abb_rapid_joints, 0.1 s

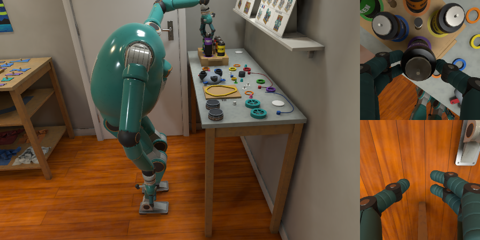R joints 8 36 -61 65 4 -28 -25, 42 -310 314, -1 -1 -100, -1 100 -1, 30, tips 0 -24 145, 12 23 147, -12 23 147. L joints 81 110 -46 104 101 -91 148, 447 483 1020, 15 11 -98, 61 -80 1, 43, tips 0 29 145, 12 -31 147, -12 -31 146. Torso joints 411. Base. Camera 211 -1323 1435, 1 86 -51, 100 -3 -4
T_ROB_R: MoveAbsJ [7.6,35.6,-61.1,65.2,4.1,-28.1,-25.0], vmax, fine, tool0;
T_ROB_R: g_MoveTo 29.5;
T_ROB_R: Set_thumb [0.0,-24.0,145.5];
T_ROB_R: Set_index [11.5,22.6,146.6];
T_ROB_R: Set_middle [-11.5,22.6,146.6];
T_ROB_L: MoveAbsJ [80.7,110.0,-45.9,104.3,100.8,-90.5,148.3], vmax, fine, tool0;
T_ROB_L: g_MoveTo 43.1;
T_ROB_L: Set_thumb [0.0,29.4,144.8];
T_ROB_L: Set_index [11.5,-31.0,146.5];
T_ROB_L: Set_middle [-11.5,-30.6,146.4];
Set_torso [410.7];
Set_base [0.0,0.0,0.0];

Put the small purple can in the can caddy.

T_ROB_R: g_MoveTo 29.2;
T_ROB_R: Set_thumb [0.0,-23.7,145.7];
T_ROB_R: Set_index [11.5,22.6,147.1];
T_ROB_R: Set_middle [-11.5,22.6,147.1];
T_ROB_L: MoveAbsJ [80.3,109.6,-46.1,104.8,100.1,-90.1,148.9], vmax, fine, tool0;
T_ROB_L: g_MoveTo 28.6;
T_ROB_L: Set_thumb [0.0,-0.7,133.8];
T_ROB_L: Set_index [11.5,-5.1,138.5];
T_ROB_L: Set_middle [-11.5,-5.3,138.4];
Set_base [0.0,0.1,0.0];
